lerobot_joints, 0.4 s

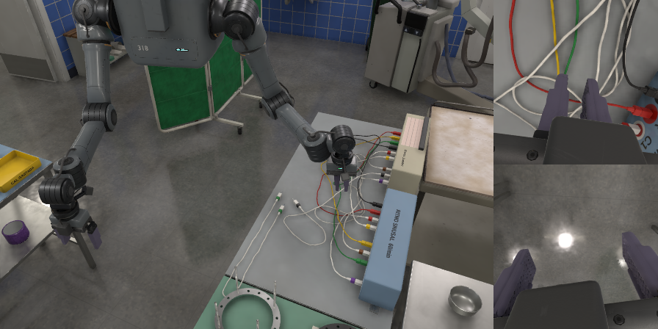R joints 29 -5 -10 67 3 -96 8, 585 -149 101, 0 0 -100, 0 -100 0, 94. L joints -12 17 35 97 68 -104 76, 209 614 87, -6 12 -99, 8 99 12, 18. Torso joints 591. Base. Camera 1197 501 996, -75 -16 -65, -19 98 -3
{"right_j1.pos": 28.5, "right_j2.pos": -4.9, "right_j3.pos": -9.6, "right_j4.pos": 67.2, "right_j5.pos": 3.2, "right_j6.pos": -96.1, "right_j7.pos": 7.6, "right_grip.pos": 100, "left_j1.pos": -12.4, "left_j2.pos": 16.5, "left_j3.pos": 35.5, "left_j4.pos": 97.0, "left_j5.pos": 67.6, "left_j6.pos": -103.8, "left_j7.pos": 75.5, "left_grip.pos": 19, "t1.pos": 591.0, "forward.pos": 0.0, "left.pos": 0.0, "turn_left.pos": 0.0}

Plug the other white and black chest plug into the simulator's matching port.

{"right_j1.pos": 28.5, "right_j2.pos": -4.9, "right_j3.pos": -9.6, "right_j4.pos": 67.1, "right_j5.pos": 3.2, "right_j6.pos": -96.0, "right_j7.pos": 7.6, "right_grip.pos": 100, "left_j1.pos": -13.3, "left_j2.pos": 18.5, "left_j3.pos": 28.5, "left_j4.pos": 98.5, "left_j5.pos": 66.8, "left_j6.pos": -105.7, "left_j7.pos": 101.2, "left_grip.pos": 19, "t1.pos": 591.3, "forward.pos": 0.0, "left.pos": 0.0, "turn_left.pos": 0.0}
